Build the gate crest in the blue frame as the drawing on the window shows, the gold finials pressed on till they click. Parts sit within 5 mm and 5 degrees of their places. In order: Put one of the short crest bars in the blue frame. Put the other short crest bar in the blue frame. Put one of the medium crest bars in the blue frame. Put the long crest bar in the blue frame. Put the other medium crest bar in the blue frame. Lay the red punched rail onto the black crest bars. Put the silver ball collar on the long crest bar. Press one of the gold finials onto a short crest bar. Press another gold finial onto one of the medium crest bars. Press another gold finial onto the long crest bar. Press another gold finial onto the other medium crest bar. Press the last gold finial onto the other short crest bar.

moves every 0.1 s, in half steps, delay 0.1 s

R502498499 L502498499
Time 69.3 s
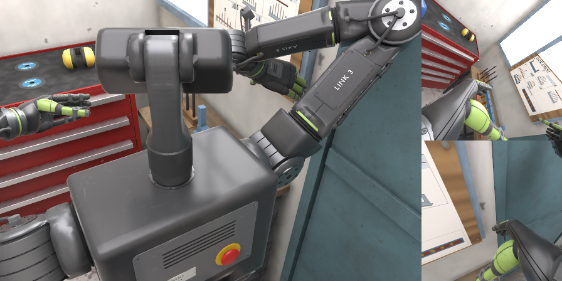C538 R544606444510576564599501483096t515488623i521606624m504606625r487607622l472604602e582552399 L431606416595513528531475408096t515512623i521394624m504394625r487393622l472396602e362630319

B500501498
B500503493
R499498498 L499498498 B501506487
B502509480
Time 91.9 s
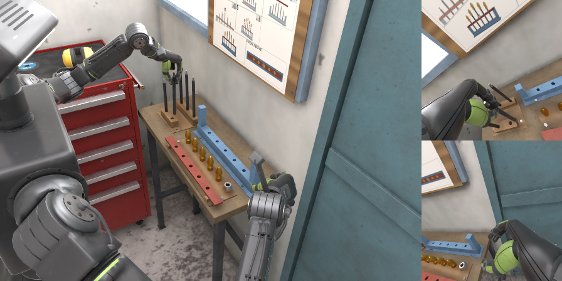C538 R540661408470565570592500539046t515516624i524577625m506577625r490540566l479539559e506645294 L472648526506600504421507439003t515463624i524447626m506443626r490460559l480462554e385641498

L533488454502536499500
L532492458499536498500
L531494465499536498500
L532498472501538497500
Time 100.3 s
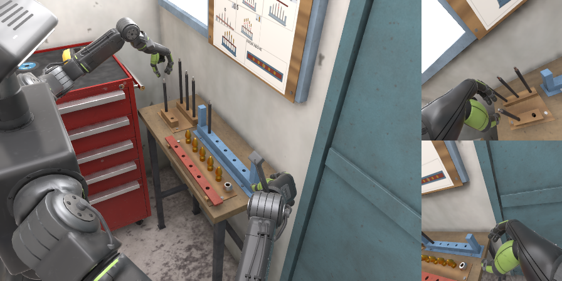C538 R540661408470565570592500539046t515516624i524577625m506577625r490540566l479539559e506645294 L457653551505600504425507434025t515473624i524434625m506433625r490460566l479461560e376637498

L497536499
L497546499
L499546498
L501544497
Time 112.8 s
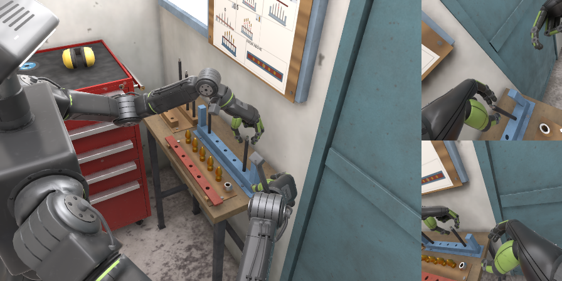C538 R540661408470564570592500539046t515516624i524577625m506577625r490540566l479539559e506645294 L532659460510600500401510504025t515473624i524433626m507433626r490460566l479461560e437647478

L465448556498476501500
L452470578499468503500
L447480591499464503500
L446480594500462500500
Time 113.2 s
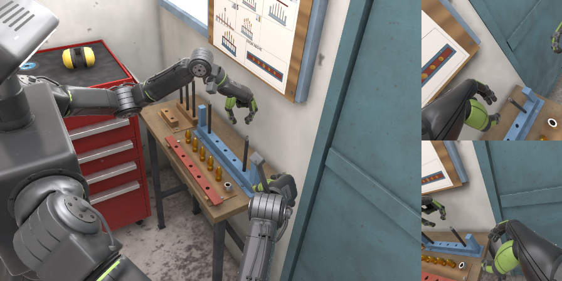C538 R540661408470564570592500539046t515516624i524577625m506577625r490540566l479539559e506645294 L524649474509600501402509485025t515473624i524433626m507433626r490460566l479461560e431644484

L446480589501462502500
L446480589499460503500
L446480589499462503500
L447482591501462502500
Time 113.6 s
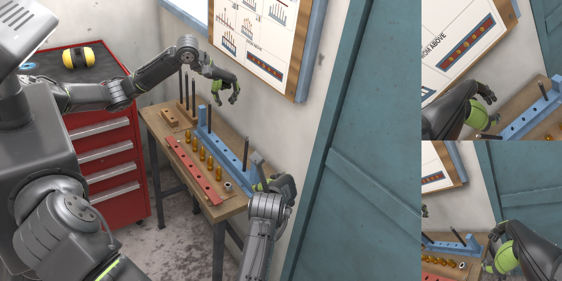C538 R540661408470564570592500539046t515516624i524577625m506577625r490540566l479539559e506645294 L513645494507600502410508456025t515473624i524433626m507433626r490460566l479461560e423642490

L447484591501462502500e467482525
L447488591500466500500
L445494592500480500500
L445500592
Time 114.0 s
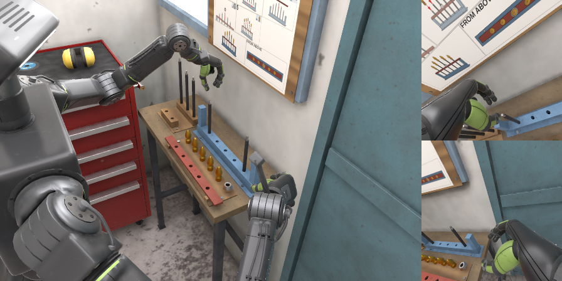C538 R540661408470564570592500539046t515516624i524577625m506577625r490540566l479539559e506645294 L501643515506600504425507435025t515473624i524433626m507433626r490460566l479461560e415639495

L445506592
L447508591
L453506580
L461504564
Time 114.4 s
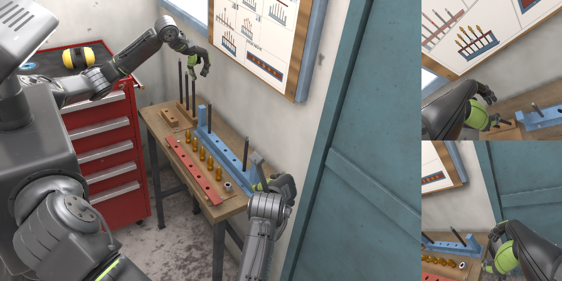C538 R540661408470564570592500539046t515516624i524577625m506577625r490540566l479539559e506645294 L490644535506600503425507434025t515473624i524433626m507433626r490460566l479461560e405637498

L478502535
hold
hold
L498496496
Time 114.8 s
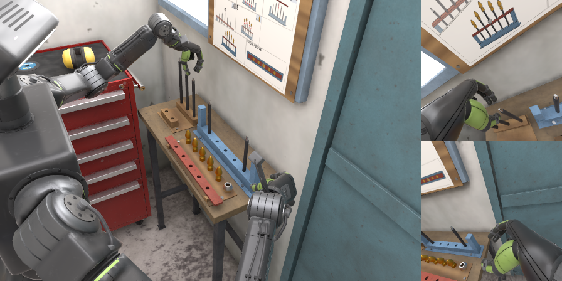C538 R540661408470565570592500539046t515516624i524577625m506577625r490540566l479539559e506645294 L486645542506600503425507434025t515473624i524433626m507433626r490460566l479461560e404637499

hold
hold
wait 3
L500496496
hold
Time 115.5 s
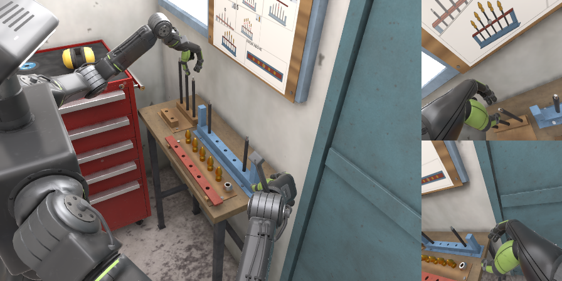C538 R540661408470564570592500539046t515516624i524577625m506577625r490540566l479539559e506645294 L486645542506600504425507434025t515473624i524433626m507433626r490460566l479461560e404637499

hold
L499498498
hold
L499500498
L499514498501498502500
L499532498
